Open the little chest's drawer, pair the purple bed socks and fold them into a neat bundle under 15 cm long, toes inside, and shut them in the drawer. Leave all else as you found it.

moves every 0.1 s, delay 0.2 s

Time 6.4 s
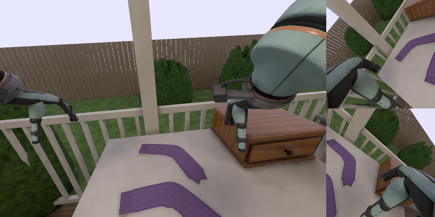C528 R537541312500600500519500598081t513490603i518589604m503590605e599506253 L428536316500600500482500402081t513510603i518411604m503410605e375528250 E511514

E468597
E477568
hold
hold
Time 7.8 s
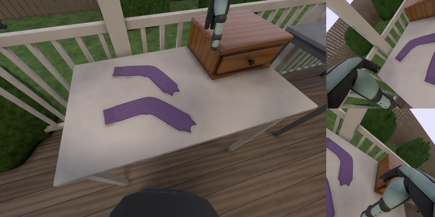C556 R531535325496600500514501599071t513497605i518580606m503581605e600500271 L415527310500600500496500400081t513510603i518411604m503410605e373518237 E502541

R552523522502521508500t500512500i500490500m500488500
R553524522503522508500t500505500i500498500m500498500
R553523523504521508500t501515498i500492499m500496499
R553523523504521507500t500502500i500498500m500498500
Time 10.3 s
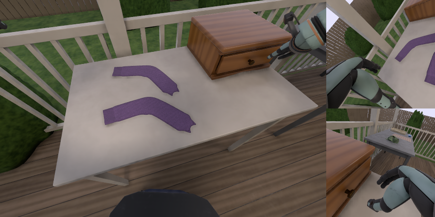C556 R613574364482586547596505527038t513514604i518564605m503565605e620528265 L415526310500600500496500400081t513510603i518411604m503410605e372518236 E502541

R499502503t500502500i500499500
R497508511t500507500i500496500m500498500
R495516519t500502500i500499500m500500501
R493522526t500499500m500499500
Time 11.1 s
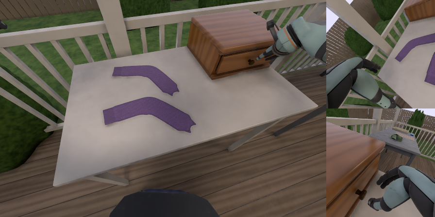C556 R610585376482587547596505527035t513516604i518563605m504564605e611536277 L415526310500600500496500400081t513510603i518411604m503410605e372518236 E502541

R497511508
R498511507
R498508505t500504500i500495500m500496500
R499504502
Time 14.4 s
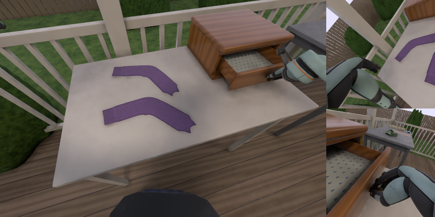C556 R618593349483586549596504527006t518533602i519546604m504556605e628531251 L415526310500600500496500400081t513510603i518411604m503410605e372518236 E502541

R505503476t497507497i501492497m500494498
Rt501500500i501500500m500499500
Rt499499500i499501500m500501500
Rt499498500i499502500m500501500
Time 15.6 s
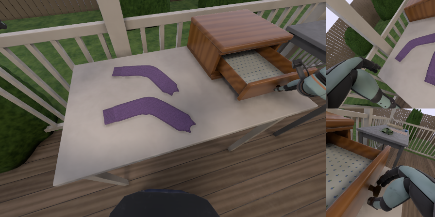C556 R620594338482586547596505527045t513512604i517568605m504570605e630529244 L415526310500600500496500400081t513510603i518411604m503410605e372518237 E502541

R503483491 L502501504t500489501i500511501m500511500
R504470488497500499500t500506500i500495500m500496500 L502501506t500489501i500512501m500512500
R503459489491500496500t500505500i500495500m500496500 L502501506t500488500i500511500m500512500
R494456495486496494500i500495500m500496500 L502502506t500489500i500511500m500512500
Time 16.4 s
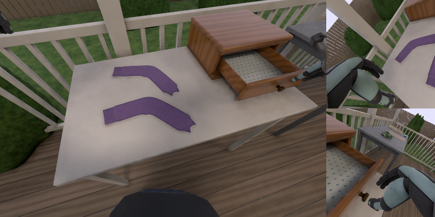C556 R616572334487596526594503535030t513518604i517560605m503561605e628522246 L417528316500600500496500400044t513490605i518433606m504433605e374515239 E502541

R442512513497476497500t500499500i501500500m500499500 L502501506t500500499i500503500m500503500
R442512513497475498500i500501500 L502501506t500496500i500504500m500505500
R441512513497475498500 L503502506t500499500i500501500m500502500
R441513513498476498500 L502502506t501487498i500508498m500503499
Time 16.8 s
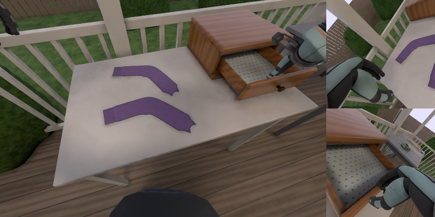C556 R592576340487598513576501565026t513520604i518558605m504560605e623524259 L418530319500600500496500400033t513484604i518439605m504437605e375514241 E502541

R441513513499476497500 L502502507t500499500i500501500m500501500
R442513513499475497500e475505532 L502502507t500496500i500503500m500502500
R442513513499475497500e473507531 L503502506t499504501i500497501m500500501
R441512513500475497500 L503501506
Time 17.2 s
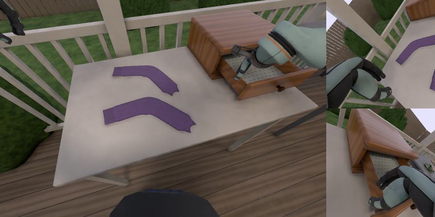C556 R566582346489599505547501588028t513519604i517560605m504560605e613527273 L419532323500600500496500400024t513478604i518443605m504440605e377512242 E502541

R441513513500476497500 L502501507
R441513513500476497500 L502502507
R441513513501475497500 L503502506i500499500
R444512512501476497500 L503501506
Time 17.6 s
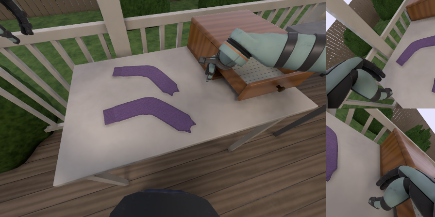C556 R540588352494600500511501599028t513519604i517560605m504560605e598531287 L420533326500600500496500400027t513481604i518441605m504440606e378511244 E502541

R448511511501478498500 L503501506
R455510509502481499500 L503502506
R464508507502485499500 L504502507
R478504505501490499500 L503500505
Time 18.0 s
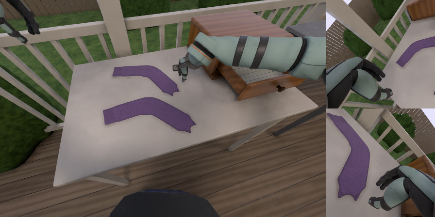C556 R516594357499600499476501597028t513519604i517560605m504560605e582536295 L421534329500600500496500400028t513481604i518440605m504440606e380509246 E502541

R491501502
hold
hold
hold
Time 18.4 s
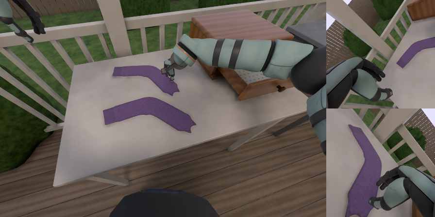C556 R507596359501600500465501593028t513519604i517560605m504560605e577538296 L421535332500600500496500400028t513481604i518440605m504440606e381509247 E502541

hold
hold
R502498499 L502497498
R503498499
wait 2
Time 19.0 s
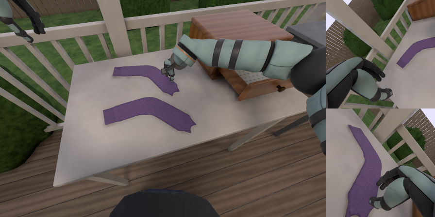C556 R507596359500600500465500594028t513519604i517560605m504560605e577538296 L421535331500600500496500400028t513481604i518440605m504440606e381509247 E502541

L501498498
hold
L499497499501500500500
L492495500503499500500
L481493502505497500500
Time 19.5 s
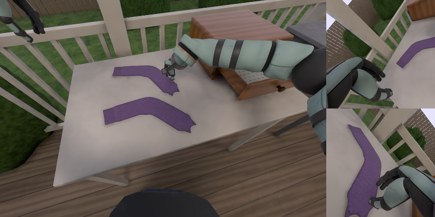C556 R508596359500600500465500594028t513519604i517560605m504560605e577538296 L421534331500600501496501400028t513481604i518440605m504440606e381509247 E502541

L471491503508496500500
L462491504510495500500
L454492505512494500500
L448496505514494500500
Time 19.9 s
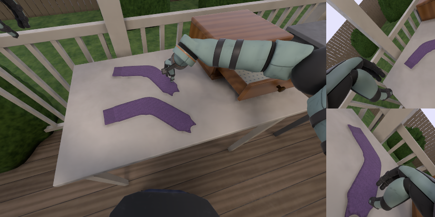C556 R508596359500600500465500594028t513519604i517560605m504560605e577538296 L409532334500599512502512401028t513481604i518440605m504440606e376513242 E502541

L447502506515495499500e483529485
L450511509515497499500e484539491
L459521516514499500500e487547500
L472531523513501500500e492549510
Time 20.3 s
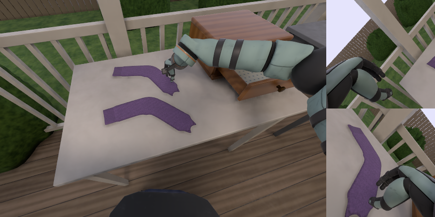C556 R508596359500600500465500594028t513519604i517560605m504560605e577538297 L383535339501594535509535407028t513481604i518440605m504440606e369528236 E502541

R501499499e498503501 L489537531513504500500e498553520
L504540540511505499500e505553530
L514543547506503497500e514550543
L520547553500501494500e524545553
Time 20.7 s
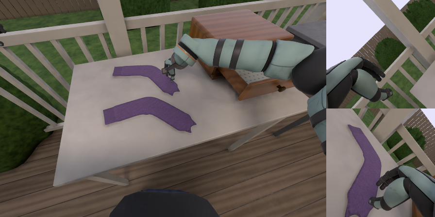C556 R508596359500600500465500594028t513519604i517560605m504560605e578538296 L379549353504587549505549413028t513481604i518440605m504440606e368550243 E502541

L527551555493499492500e534537561
L536553554486497491500e543525564
L548550549483497493500e550513563
L559540541482499497500e554501559
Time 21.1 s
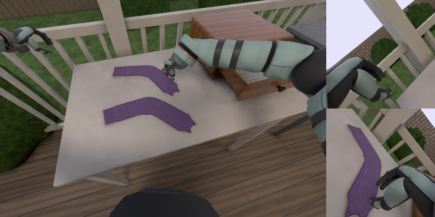C556 R508596359501600500465500594028t513519604i517560605m504560605e578538296 L391573377514591540511539408028t513481604i518440605m504440606e382565268 E502541

L565528533482501501500e556491553
L564517524484502504500e556485545
L558507516487503506500e553481536
L551499510490503508500e548478527
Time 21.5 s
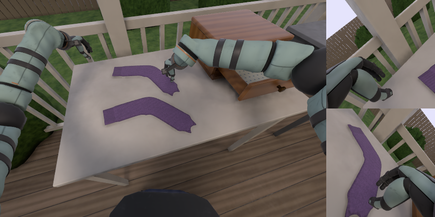C556 R507596359500600500465500594028t513519604i517560605m504560605e577538296 L421588393513598512508511401028t513481604i518440605m504440606e405563290 E502541

L542495505492502508500
L531492501494501507500
L521492499497501505500
L511495498499500503500
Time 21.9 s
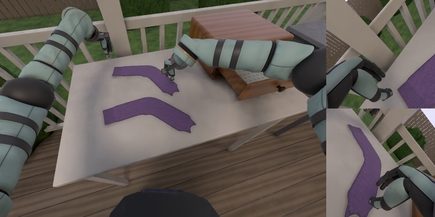C556 R507596359500600500465500594028t513519604i517560605m504560605e577538296 L436587396503600501505501400028t513481604i518440605m504440606e422555299 E502541

L504497498
hold
L500498497500500500500
hold
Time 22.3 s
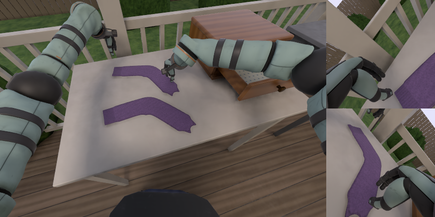C556 R507596359500600500465500594028t513519604i517560605m504560605e577538296 L439586396500600500505500400028t513481604i518440605m504440606e425553300 E502541

R501499498 L501500497
R501503497 L502509495500501500500
R501509496 L503519493500502500500
R502512495 L503526492500503500500
R502514494500501501500 L504529491500503500500
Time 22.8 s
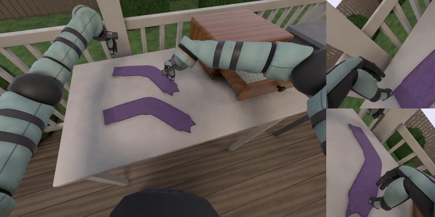C556 R508598358500600500465500594028t513519604i517560605m504560605e578539296 L440590395500600500503500400028t513481604i518440605m504440606e423557300 E502541

R502514494 L505529491500503500500
R502514494 L505527492500503500500
R502513495 L503522493
R501512497 L501516495
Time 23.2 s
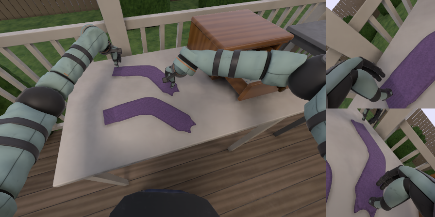C556 R508605356500600500466500594028t513519604i517560605m504560605e579543296 L441604392500600500499500400028t513481604i518440605m504440606e421565297 E502541

R501512498 L501513497
R501511499 L501511498
R500506499 L501506498
R500501499501501500500 L500501498
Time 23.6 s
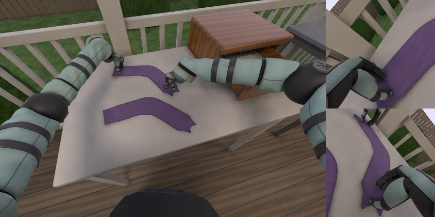C556 R509611355500600500466500594028t513519604i517560605m504560605e579546296 L442611391500600500498500400028t513481604i518440605m504440606e422568296 E502541

hold
R501499499500500500500
hold
Ri501500500
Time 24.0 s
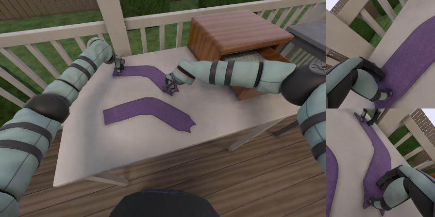C556 R508612356500600500466499594028t513519604i517560605m504560605e578547296 L442611392500600500498500400028t512481604i518440605m504440605e422568296 E502541

R500502499
R500504499
Rm500500501 Lt501500500
hold
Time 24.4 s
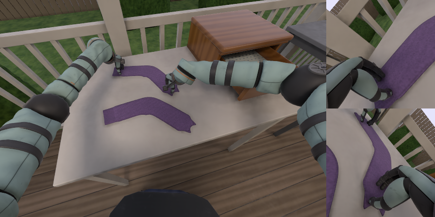C556 R508612356499600501466499594028t513519604i518560605m504559605e578547296 L442611392500600500498500400028t512481604i518440605m504440605e422569297 E502541

Ri500500501m499500501
hold
Rt500502500i500498500m500498500 Lt500498500i500503500m500503500
R501502499t500504500i500494500m500495500 Lt500495500i500505500m500505500
L500501499i500505500m500505500
R501501499t500504500i500495500m500495500 L500501498t500496500i500505500m500505500
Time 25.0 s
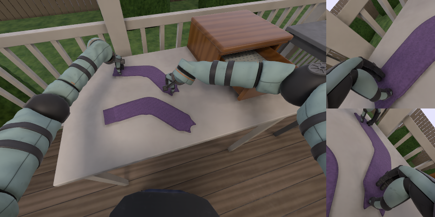C556 R508612356499600501466499594025t513520604i518558605m503558605e578547296 L442611392500600500498500400024t513479604i518442605m504443605e422569297 E502541

Rt500504500i500494500m500495500 Lt500496500i500505500m500505500
Rt500504500i500494500m500495500 Lt500496500i500505500m500505500
R500501498t500504500i500494500m500495500 Lt500496500i500506500m500505500
Rt500504500i500494500m500495500 Lt500495500i500506500m500505500
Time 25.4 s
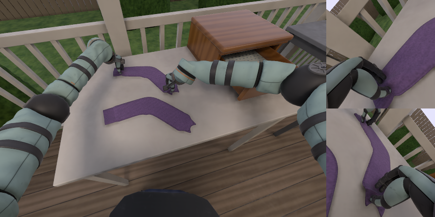C556 R509612356499600501466499594013t513525604i518550606m503551605e578547296 L442611392500600500498500400013t513475605i518449606m504449605e422569297 E502541

Rt500504500i500494500m500495500 Lt500495500i500506500m500505500
Rt500504500i500493499m500495500 Lt500495500i500506500m500505500
Rt500504500i500493498m500495500 Lt500495500i500506499m500505500
Rt500505500i500494498m500495500 Lt500494500i500507499m500505500
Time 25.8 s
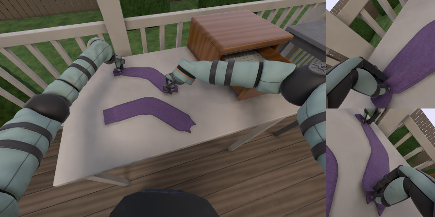C556 R508612356499600501466499594004t513529604i518544606m503546605e578547296 L442611392500600500498500400004t513471605i518454606m504454605e422569297 E502541

Rt500506500m500495500 L500500498t500493499i500506498m500505500
Rm500494500 Lt500496499i500505499
R501499499t500508498m500498499 L499499499t501485495i499509497m500505498
R501490499t501519493i498489496m501494497 L499490498t502474489i498514493m500508495
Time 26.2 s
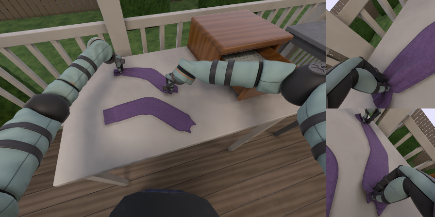C556 R508611356500600501466499594000t513529606i518542605m503542606e578547296 L442611392500600500498500400000t513471606i518458605m504458606e422568297 E502541

R501478499t503529487i498483492m501491494 L500478498t503467485i497519490m501510494
R500465499t504530485i498481490m501490494 L500464498e497483504
R500457497 L500456497m502508495
R501453498 L500453497i497520490
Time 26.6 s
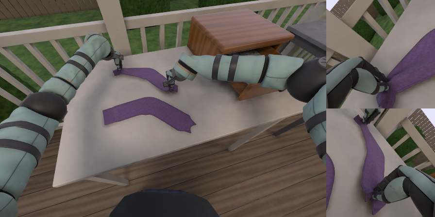C556 R509600355500600500466499594000t512532605i517541605m503540605e579541295 L441600391500600500498500400000t512468605i518457606m502460605e420565296 E502541

R500456498 L501455498
R501464499 L501464498t503470485
R501474499 L501474498
R500486499 L501485499
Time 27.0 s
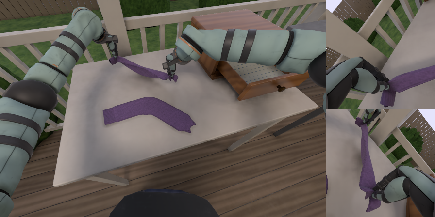C556 R509585355500600500466499594000t513532605i518541605m502539605e580530294 L441585391500600500498500400000t514468605i519457606m507459605e419557298 E502541

R500494499
L500499498
R501499499
hold
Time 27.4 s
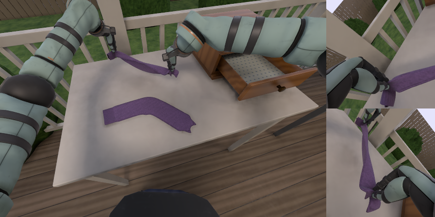C556 R508581355500600500466500594000t513532605i518541605m502539605e580528294 L442581391500600500498500400000t514468605i519457606m507459605e420555299 E502541

hold
hold
hold
hold
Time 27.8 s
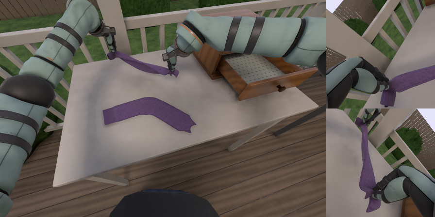C556 R509581355500600500466500594000t513532605i518541605m502539605e580528294 L441581391500600500498500400000t514468605i519457606m507459605e420555299 E502541

R504499494500498500500 L503498487500498500500
R507500488500495500500 L505498475500496500500
R510500483500493500500 L507498463500494500500
R514499479500492500500 L508499454500492500500e473514484
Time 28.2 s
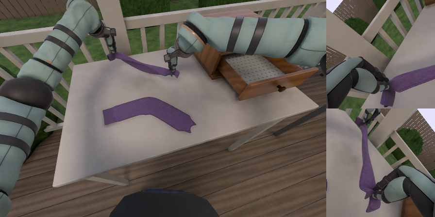C556 R510581353500600500463500593000t513532605i518541605m502539604e583528293 L443581386500600500501500400000t514468605i519457606m507459605e415558296 E502541

R515500478500491500500 L509500450500490500500e475510484
R515500478500490500500 L510499450499490500500e479507486
R515501478500490500500 L510500450498491500500
R515501478499491500500 L510501450498491500500
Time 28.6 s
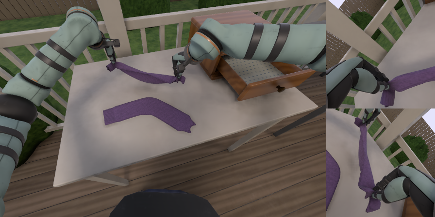C556 R516582345500600501450499587000t513532605i518541605m502539604e593529289 L446582366500600501515501401000t514468605i519457606m507459605e403563290 E502541

R512503477499492500500 L508502452499491500500
R509506475499493500500 L506505456499493500500
R505510473 L502510461499496500500
R500515473500498500500 L499514466499498500500
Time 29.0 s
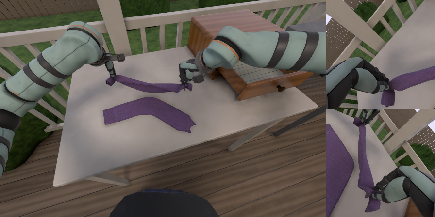C556 R521584334499600500440499580000t513532605i518541605m502539604e602529283 L449583346500600501527501404000t514468605i519457606m507459605e395563284 E502541

R497518472 L497517469
R497519472 L497519471
R497519474 L498520474
R498520477 L498520477e493513487
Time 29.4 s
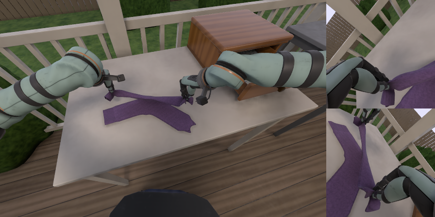C556 R521592323499600501438499579000t513532605i518541605m502539604e605532282 L448591332500600501529501404000t514468605i519457606m507459605e389564278 E502541

R498520481 L498519481e495514489
R498519485 L499518485e497513490
R499518489 L499518489499500500500e498513491
R499518490 L499518490
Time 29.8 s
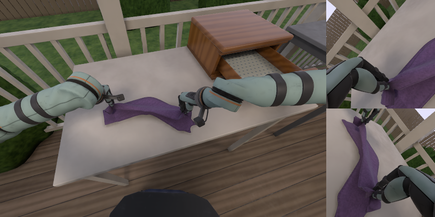C556 R520601314499600501439499579000t513532605i518541605m502539604e605538283 L447601324500600500529501404000t514468605i519457606m507459605e386570273 E502541

R499519491 L499518491
R499515493t503528486i497482491 L500515493
R500508496t502520491i498489495m502498498 L500508495t501479490i498512494m497504496
R501501498t500503497i499504499m501509500 L500500498t500496497i499498499m498495499
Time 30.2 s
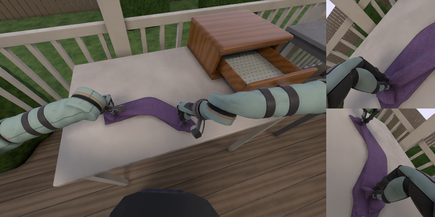C556 R519610311499600500438499579000t513532605i518541605m502539604e605544283 L447609321500600500529500404000t514468605i519457606m507459605e385574269 E502541

Rt500491500i500514500m501513501 Lt499509499i498489500m499487500
R500498499t501489500m501513501 Lt499512500i497486500m499487500
Rt501488501i501513500m501514501 Lt499512500i498487499m499488500
Rt500495500i501506500m500507500 L500498499t500506500i499494500m499494500
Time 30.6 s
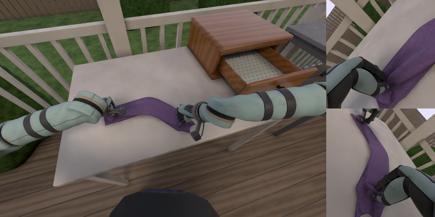C556 R519610311499600500439499579012t513527604i517552605m503551605e605544283 L447609320500600500529500404012t513473604i519449605m504448605e385575269 E502541

Ri500502500m500503500 Lt500501500m500498500
hold
Rm500499500 Li500501500
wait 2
R500491499 L500490499
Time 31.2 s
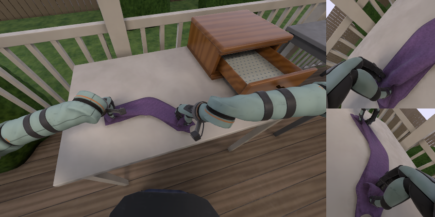C556 R519610311499600500439499579023t513522604i517557605m504557605e605544283 L447609320500600500529500404022t513478604i518443605m504443605e385575269 E502541

R500480499 L500479499
R502470500 L502468499500501500500
R505463501500501500500t500499500i500502500m500502500 L504461498500503500500t500502500i500498500m500499501
R516464507500504500500t500493500i500507500m500508500 L512468497500511500500t500507500i500493500m500493501
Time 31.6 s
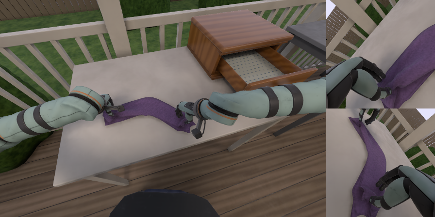C556 R520601311499600501439499579023t513521604i517557605m504557605e606539282 L447599320500600500528500404022t513478604i518443605m504443605e385569271 E502541

R529469514500506500500t500487500i500513500m500513500 L523484496500520500500t500513500i500487500m500488500
R537474519500507500500t500483500i500516500m500516500 L530495494500525500500t500512500i500488500m500488500
R540476520500508500500t500482500i500517500m500517500 L532498494499528500500e512521505
R541477520500509500500t500482500i500517500m500518500 L531500494499529500500i500497500
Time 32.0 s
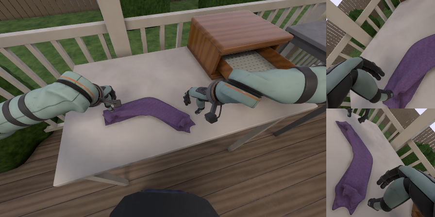C556 R531589317499600500445499584046t513510605i517569605m504569605e613530274 L456593319500600500502500400043t513488605i518432605m504433605e387568275 E502541

R541478521500509499500t500485499i500515499m500515500 L531500494500528499500
R539478520500508499500m500510500 L531499494500528499500
R538478519500508500500t500496499 L531500494500528500500
R532482516500507500500 L530500493500528500500e519515508
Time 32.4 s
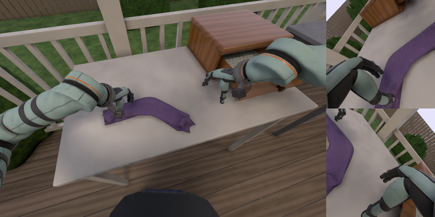C556 R551578327499600500458500591081t512491604i518588604m504589605e620525263 L471594316499600499455499411050t513492604i518429605m504429605e393575277 E502541

R524487512500506499500 L530500493499528500500e521514509
R514492507 L531500494500528500500
L531499494500529500500
R500498499 L530499494500529500500
